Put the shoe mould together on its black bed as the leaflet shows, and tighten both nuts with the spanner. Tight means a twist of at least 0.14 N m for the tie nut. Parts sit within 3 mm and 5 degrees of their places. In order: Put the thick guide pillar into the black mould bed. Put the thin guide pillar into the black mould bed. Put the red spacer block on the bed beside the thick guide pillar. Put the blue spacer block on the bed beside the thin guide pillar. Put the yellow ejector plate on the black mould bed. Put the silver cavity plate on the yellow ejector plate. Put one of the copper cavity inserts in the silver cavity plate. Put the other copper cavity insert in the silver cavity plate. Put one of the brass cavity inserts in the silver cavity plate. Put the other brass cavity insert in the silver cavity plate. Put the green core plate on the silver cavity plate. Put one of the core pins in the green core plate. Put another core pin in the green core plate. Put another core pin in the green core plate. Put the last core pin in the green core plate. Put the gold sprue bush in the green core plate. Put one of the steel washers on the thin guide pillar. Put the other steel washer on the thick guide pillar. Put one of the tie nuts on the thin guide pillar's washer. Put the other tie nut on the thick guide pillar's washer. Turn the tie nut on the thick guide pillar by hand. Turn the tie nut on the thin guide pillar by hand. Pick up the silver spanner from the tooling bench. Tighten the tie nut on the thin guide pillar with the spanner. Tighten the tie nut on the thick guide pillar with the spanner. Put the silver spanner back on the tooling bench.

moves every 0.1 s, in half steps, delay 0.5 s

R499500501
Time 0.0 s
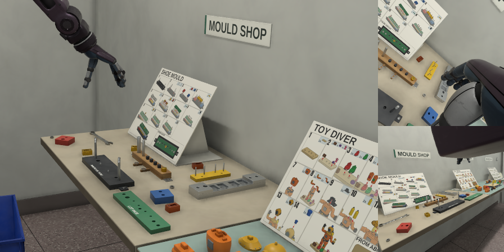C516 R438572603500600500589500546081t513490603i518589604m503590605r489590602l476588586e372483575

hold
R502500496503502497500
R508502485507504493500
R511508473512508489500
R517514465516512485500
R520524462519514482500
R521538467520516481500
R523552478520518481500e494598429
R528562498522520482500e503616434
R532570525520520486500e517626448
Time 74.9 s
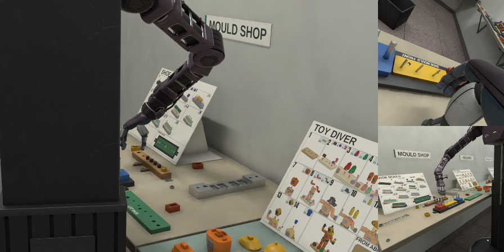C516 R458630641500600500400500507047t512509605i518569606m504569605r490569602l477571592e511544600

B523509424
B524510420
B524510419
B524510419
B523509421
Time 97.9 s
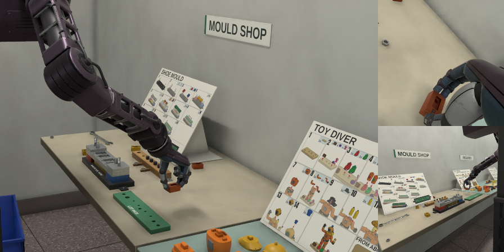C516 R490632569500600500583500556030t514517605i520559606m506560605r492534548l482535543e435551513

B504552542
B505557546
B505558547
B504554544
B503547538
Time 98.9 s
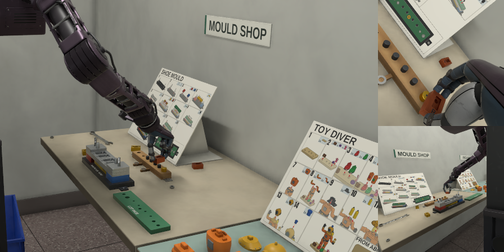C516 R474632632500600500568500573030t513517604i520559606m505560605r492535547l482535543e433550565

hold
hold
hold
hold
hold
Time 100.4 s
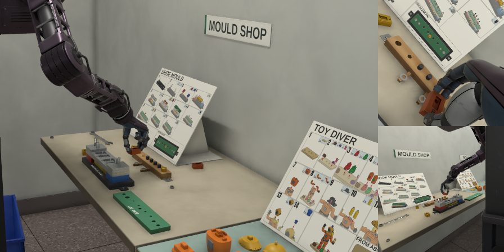C516 R451628634500600501580500561030t513517604i520559606m505560605r492535547l482535543e412554563

R500502503
hold
hold
hold
R501506504508500509500
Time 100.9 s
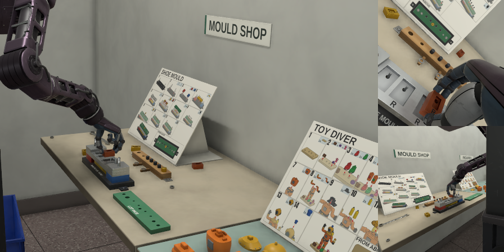C516 R437630629500600500588500548030t513517604i520559606m505560605r492535547l482535543e393557562

R503514503514500517500
R504516502511500514500
R503512500
R500508503501500501500
hold
R500502503499500496500
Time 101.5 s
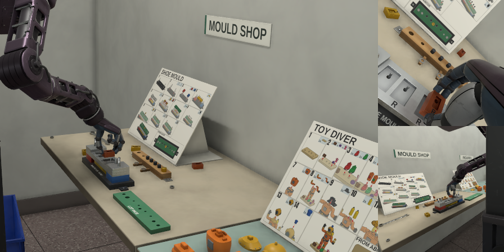C516 R437631629496600504588502548030t513517604i520559606m505560605r492535547l482535543e396556561

R501502501496500493500e493506504
R500502503493500490500e484510507
R498502504492500486500
R496504504493500487500
R496504504495500491500t499510498m501497499r499501500
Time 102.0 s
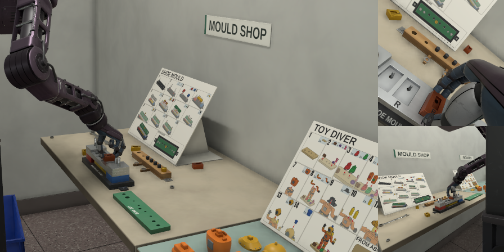C516 R438634629491599507587504549030t513517604i520559606m505560605r492535547l482535543e397556561

R497504503
hold
hold
hold
R500502503t501505499i500497499m500498499
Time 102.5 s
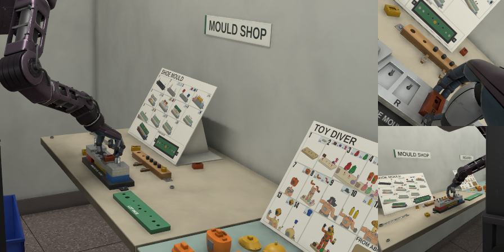C516 R438635630502600502587498548030t513517604i520559606m505560605r492535547l482535543e391559564

Rt500499500i500499500m500499500
Rt500498500i500502500m500502500
Rt500496500i500504500m500505500
Rt500492500i500511500m500509500r500500501l500500501
Ri500508499m500507500r500499504l500500503
Rt501497500r500499503l500499502
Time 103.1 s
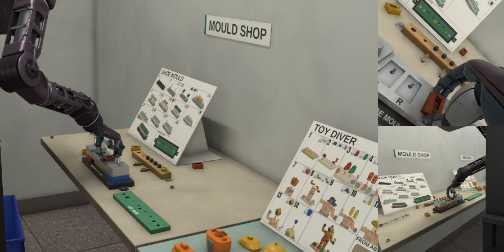C516 R438635630502600501588498548031t512517604i520560606m506560605r491536547l482535543e391560564

Rm500501500r500499505l501498504
R500488503r500500503l500499503
R501468501i500499500r500500503
R517458509503502500500l500500501
R546460520506506503500r500500502l501500501
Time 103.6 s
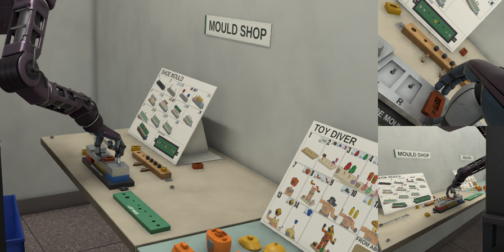C516 R438635630502600501587498548048t512509604i520569605m506569605r491535550l481535545e391560564

R577474532510510507500e573504511
R599496541511512509500l501500501e585514530
R609512543510512507500r500499501e585520544
R612516543510510505500e582520549
R611512539508508503500l500499501e579514552
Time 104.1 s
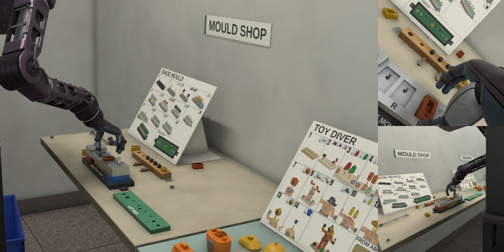C516 R440629631502600503588497548047t513510604i520569605m506569605r491535554l481533548e395558562

R612510540506508503500e578510556
R611508539506508503500
R612510537506506503500
R612510537507506502500
R611510539506506500500
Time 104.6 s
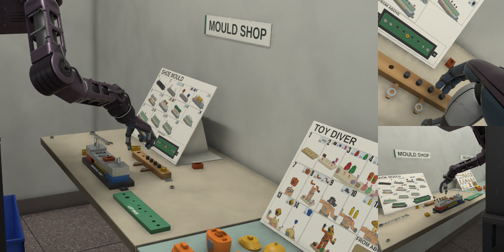C516 R466630641496599512592499539047t513510604i520568605m506569605r491534555l482533549e417562573

R595516534504506502500
R570530525503504500500
R539530513
hold
R500502500
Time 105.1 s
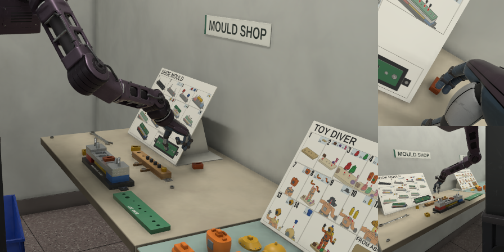C516 R496633650494598518594500533047t513510604i520568605m506569605r491534556l482532550e435563592

hold
hold
hold
hold
hold
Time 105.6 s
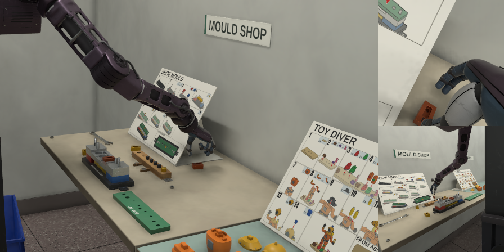C516 R509638654494598519595500531047t513510604i520568605m506569605r491534556l482532550e442562604

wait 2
R496514498501502501500
R496528498
R497534500
R499532501
R497524500
R497516500
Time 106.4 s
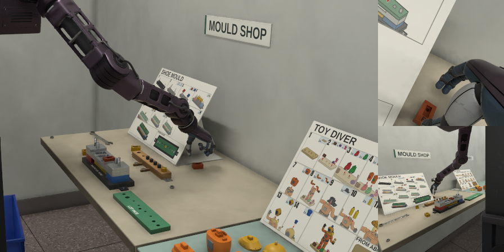C516 R509638654494598520595500531047t513510604i520568605m506569605r491534556l482532550e442563605

hold
hold
hold
hold
hold
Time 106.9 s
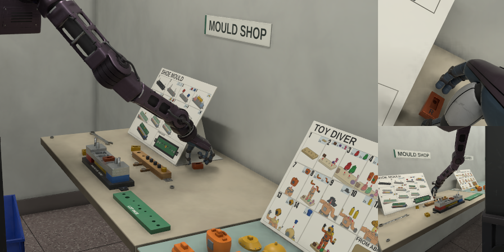C516 R508646654493598520595500530047t513510604i520568605m506569605r491534556l482532550e442563612

Rt500505500i500495500m499495500
hold
Rt500505500i500495500m500495500
Rt500504500i500496500m500495500
Rt500504500i500496500m500495500
Rt500504500i500496500m500495500
Rt500504500i500496500m500495500
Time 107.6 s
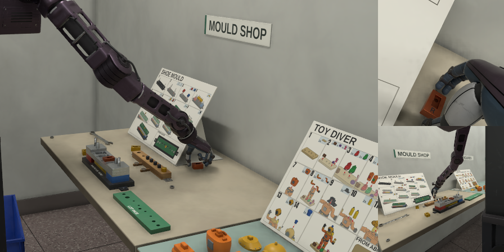C516 R508647654493598520595500530040t513513604i520565605m505566605r491534556l482532550e443563612

Rt500502500i499500500m500499500
Rt500507499i500498500m500498499r500500498l500501499
Rt500510498m500497498l501500498
R494490500i500497499r500500497
R492474500t500510498i499495499m500494499l501501498
R475458496500498500500r500500498l501500498
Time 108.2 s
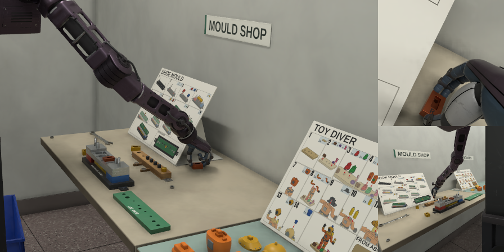C516 R508647654493598520595500530031t513516605i520560605m505560606r491534556l482532550e443563612

R447450490500496500500r500500498
R419450481500494500500t501509498r500500498l500500498
R396458477500492500500
R383468478500492500500i500495499r500500498l500500498
R379476479500490500500
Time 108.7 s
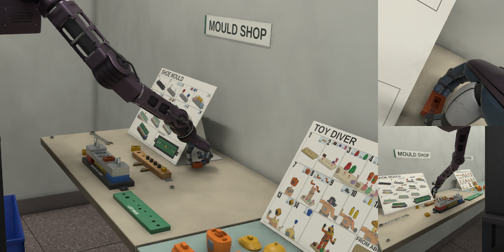C516 R508644654493598520595500530030t513518604i520560605m505560605r491534553l482533548e441564605

R378480478501490501500r500501498l500501498
R379482476501490501500e436484434
R379482476501490501500
R380482478500490500500
R379484476500490500500r500501499l500501499
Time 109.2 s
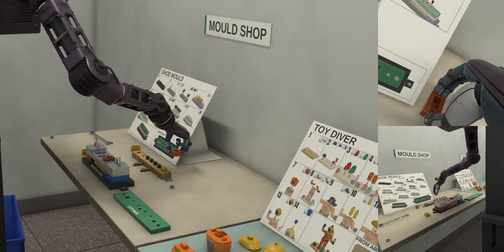C516 R481633648493598519593500536030t513517604i520560605m505560606r492533550l482533545e425564581

R379484476500490500500
R396494480501492501500
R424514486500494503500
R452522493r500501499
R480514499
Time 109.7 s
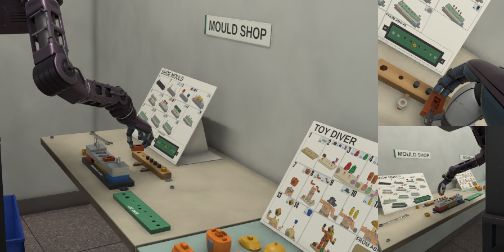C516 R453628642491598519590500543030t513517604i520560605m505560606r492534548l482534543e405560566

R497504503
hold
hold
hold
hold
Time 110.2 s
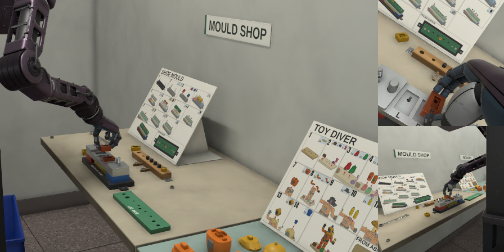C516 R432629638490598519588500548030t513517604i520560605m505560606r492536547l482535543e391558563

hold
R503500503
Rt500508499i500499500m499493497
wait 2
R503508503494496505500
R505516506488492514500
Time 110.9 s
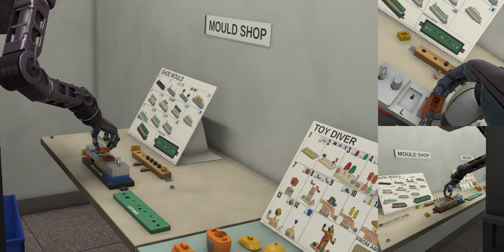C516 R432630638489598518588500548027t513518604i520556604m505560606r492536547l482535543e392558563

R505518506
R503514503496498504500
R499514499
hold
R500510497496500498500t497508499m501495499
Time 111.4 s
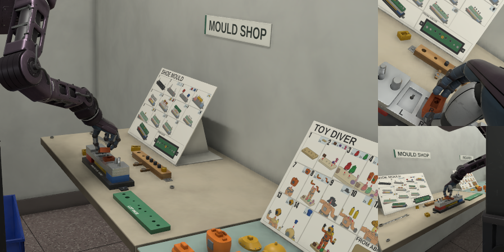C516 R433631638487598516587504550027t514518604i520556605m504560605r492536547l482535543e397559563

R502510496495500494500
R499512499492500488500
R496512498490500487500e474514511
R494512500492500488500
R496514498493500493500
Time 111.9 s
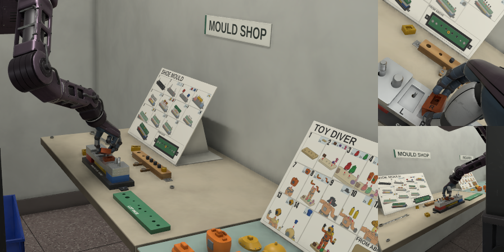C516 R433633639483598513586508551028t515518604i520557605m504559605r492536547l482535543e399559564

R497516497
R499514496
hold
Rt500507498i499495499
hold
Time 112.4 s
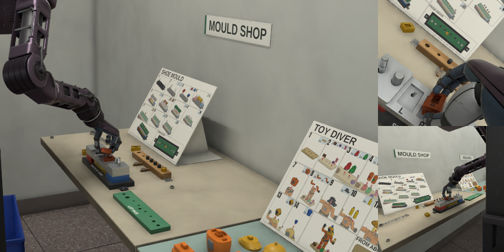C516 R433633639492599508586502551029t514517605i521558605m506560605r492536547l482535543e394562566

hold
hold
R496504498
hold
R499500501500500500500
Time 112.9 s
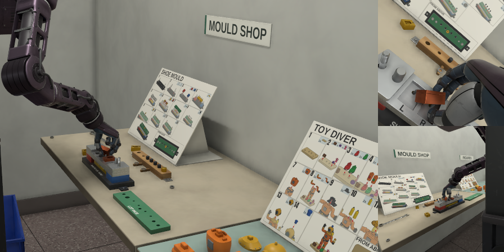C516 R434635639493600507586502551018t512526603i521559605m505555604r492536547l482535543e393562567

hold
Rt501501500i499494499m500498500
hold
Rm500498500
Rt500502500i499494499m500498500
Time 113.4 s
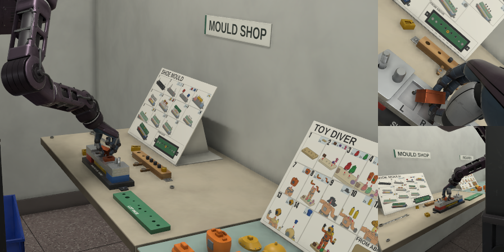C516 R434635639493600507586502551016t513528602i521559605m505555604r492536547l482535543e393562567

R497500500
R497498500
R497494500t500502500i499493499m500499500
R497492500
R497490500t500503499m500499500
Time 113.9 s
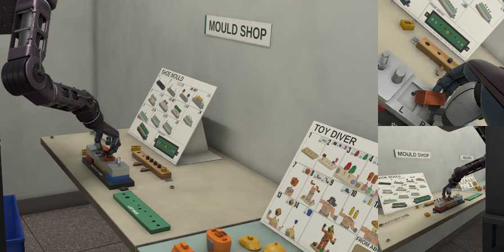C516 R434635639493600507586502551014t513529602i521558605m505553604r492536547l482535543e393562567

R497486500t501504499m500498500
R499488501t501502499i499495499m500499500
R499492501t500500501i499496500m500501501r500500502l501499502
Rr500499503
Rt500501500m500501501l501499502
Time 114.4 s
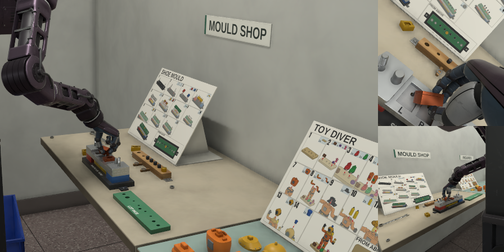C516 R434633639493600507586502551013t513528603i520556605m505551604r492536547l482535543e394562566

Rt500503499i500497499m500499500l500500502
Rt500504499m500498500r500500501
R501488501
R503474503
R514466500501500501500t501504499m500499499
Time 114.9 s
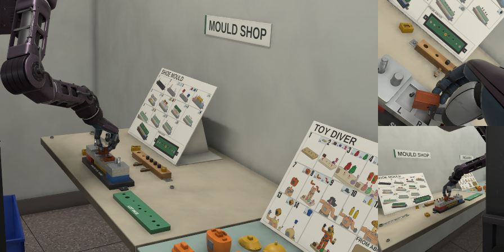C516 R433631639493600507586502551012t513528604i520554606m505551605r492535549l482534544e394561565

R531464495503498503500t501505498l500500499
R554474490504498504500t501507498i499496499m500498499r500500499
R573488487507498504500r500500498
R581498478508498506500t501507498i499495499l500501498
R580502469508496506500t502506498i499494499m500499500r500501498
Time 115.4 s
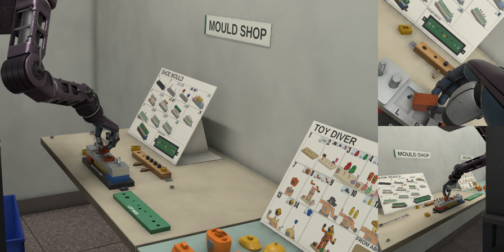C516 R434628639493600507586502551010t513529604i520553605m505549605r492535550l482534546e396559564

R572506454508496506500t501503499i499495499m500499500
R563510444508498506500i500497499m500498500r499501499
R554512435508498506500t499496503i501498501m500498502r500498508l501498507
R549512432508498506500m500498501
R545512428508498506500t499498502i501498501m500497501
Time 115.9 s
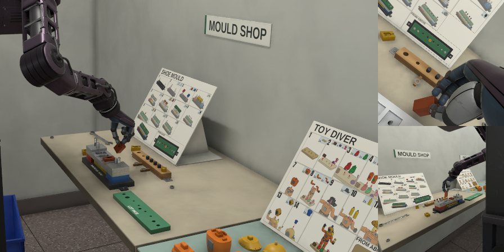C516 R450624634489599513585503553002t513534602i519551605m505547604r492535549l482535544e413550560

R540514429508498506500t500503501i500495500m500496500
R534514440507498504500t500504500m500497500
R518508467t500503500i499498500m500499500
R503502492t500506498i499497499m500497499r500500499l500500499
Rt501510496i499495498m499495497r500500497l500500498
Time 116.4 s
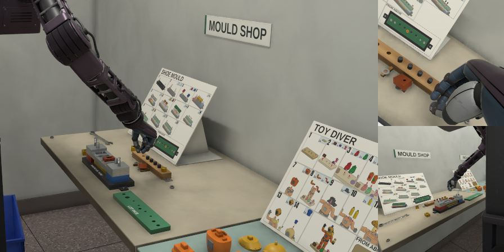C516 R465627618483596520583503556001t513532604i520547605m505545605r492534555l482533549e429535558

Rt500505498i500497499m500497499
R499496501l500500498
R499486501m500498499r500500498l500500498
R499472501
R499464501r500501498l500501498
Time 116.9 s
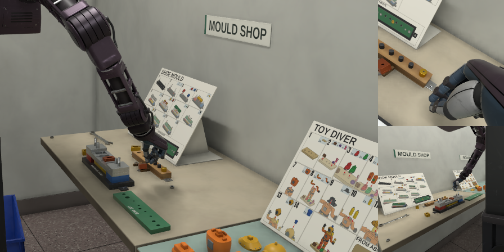C516 R471629608480595524582503557000t513535605i520543605m506542605r492534555l482533550e435531561

R497464503
R498476504
hold
hold
hold
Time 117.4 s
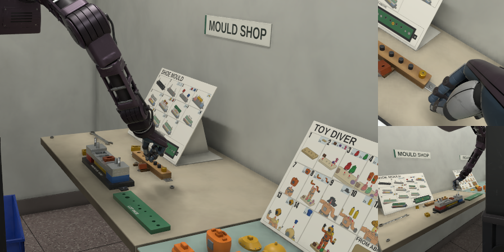C516 R471624608480595524582503557000t513535604i520542605m505542605r492534551l482533546e435526559

hold
hold
R497498500
R496498501
hold
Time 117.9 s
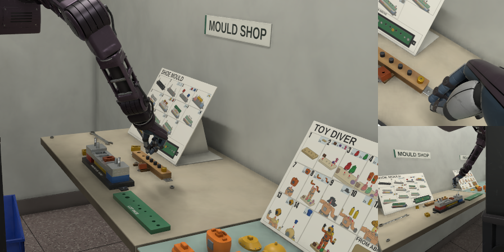C516 R471622608480595524582503557000t513535604i520542605m505542605r492535551l482534546e435524559

hold
R499498501
B498505495
B495516482
B490531465
B487543452
B485550445
B485551445
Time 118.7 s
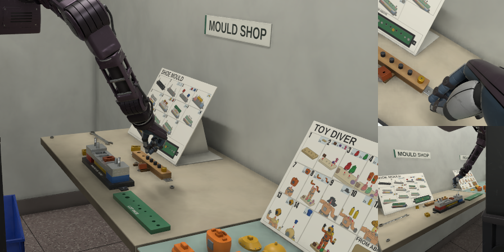C516 R470622608480595524582503557000t513535604i520542605m505542605r492535551l482534546e434524558

B486544451
B490532464
B494518479
hold
hold
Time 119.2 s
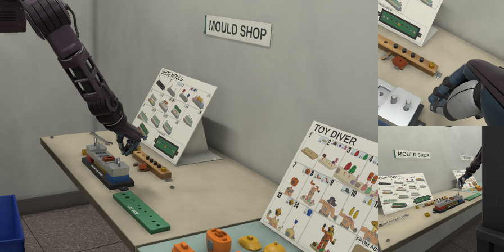C516 R446621601484595527590503543000t513535604i520542605m505542605r492535551l482534546e399524557

hold
hold
hold
hold
hold
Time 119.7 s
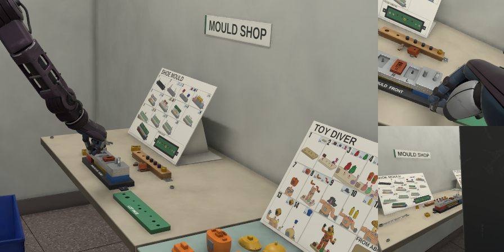C516 R431621598487595528594503534000t513535604i520542605m505542605r492535551l482534546e385524559

hold
R508494514503514497500t500504499
R516490532504530496500t500497500i500504501m500505500r500500501l500500501
R524496549509548492500t500485501i501516502m501516501r500499502l501499502
R533506562510562488500t500477500i500522500m500520500r500498503l500499503e364666557
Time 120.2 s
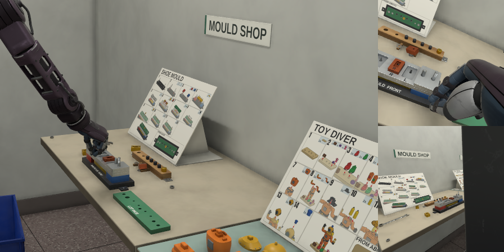C516 R431621598486595528594503534000t513535604i520542605m505542605r492535551l482534546e385524559

R542516573510572485500i500519499m500520500r500499503l500500502e372692612
R547518579509578483500i499512498l500500501e400686668
R550520582506580480500l500500501e430664717
R547522585503580480500r500500501e465624734
R539520576502570484500i500501500l500500501e495574697
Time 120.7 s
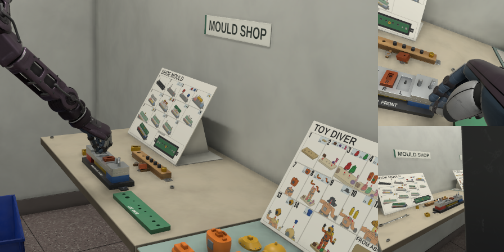C516 R436621605498594534599498510011t513528605i521551607m506551606r492534552l482533547e365545562

R531512562499554487500e516536639
R527510549498544489500e524518601
R526512545499540490500e533510582
R524514546499540490500e543504569
R524518549496540490500e553500560
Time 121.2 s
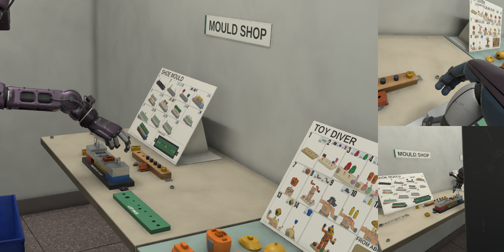C516 R449626624535589529582486445042t513512604i520567605m506567605r492533555l482533549e350581611

R524522546496540490500e566496550
R524524543496538490500e576490543
R522538535496532493500e582484535
R516552526497524494500e581480534
R507540513497514497500
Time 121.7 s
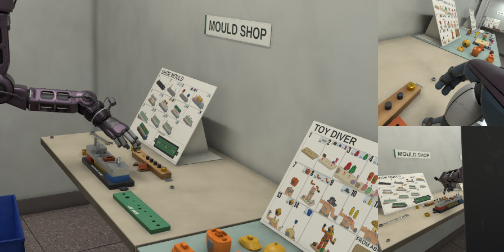C516 R456629636551585511553479418043t513512604i520567605m506567605r492533555l482533550e359583632

R501516504
hold
hold
hold
hold
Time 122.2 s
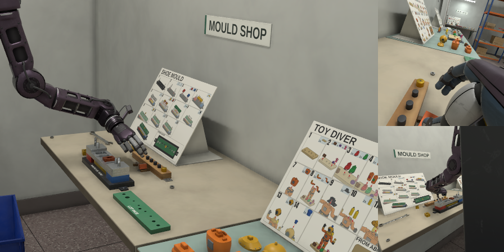C516 R462639644558581492526473407043t513512604i520567605m506567605r492533555l482533550e378579642

hold
R497502500
hold
hold
hold
R498510504
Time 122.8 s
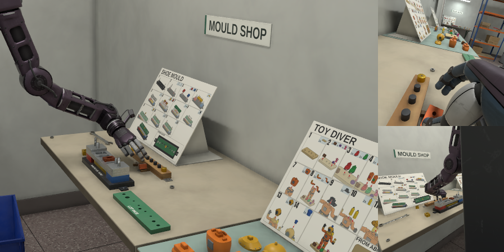C516 R462640644557581491525472407043t513512604i520567605m506567605r492533555l482533550e379579642

R498520504
R500524503
R499524501
R499520501
R497514500
hold
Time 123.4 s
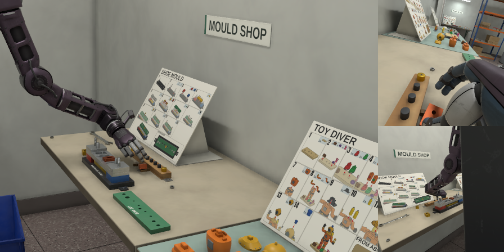C516 R462642645557581491525472407043t513512604i520567605m506567605r492533555l482533550e380579643

hold
hold
Rt500505500i500495500m500495500
hold
Ri500495500m500495500
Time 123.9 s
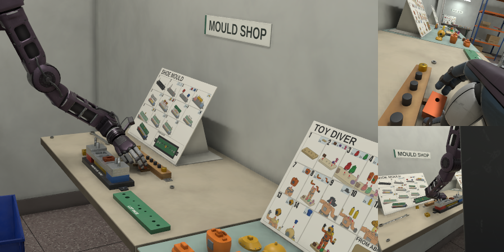C516 R462646644557581491525472407043t513512604i520567605m506567605r492533555l482533550e384577644

Rt500499500i500496500m500495500
Ri500496500m500495500
Ri500496500m500495500
Ri500496500m500497500
Ri500496500m500501500
Ri500496500m500501500
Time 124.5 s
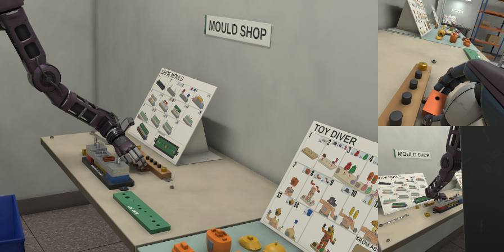C516 R462647644557582491525472407034t513516604i520562605m506562605r492533555l482533550e384577644

Rt500505500i500499500m500497499
Rt500510499i499498499m500494498r500501499l500500499
R499500501t501515498i499496499m499493498r500500497l500500498
Rt501513498i499495499l501500498
R499496501t500513498i499493499m499493498l501500498
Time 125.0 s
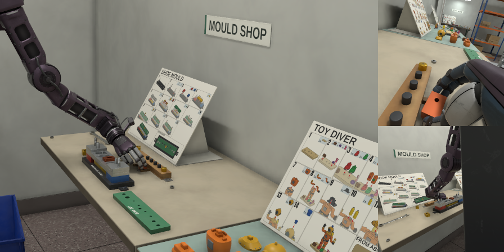C516 R462646644557581491525472407033t513513604i520557605m506558606r492533555l482533550e384577644

R499492501i499493498r500500498l501500498
R499488501m500493498r500500498
R499484501
R499480501r500500498l500500498
R499478501
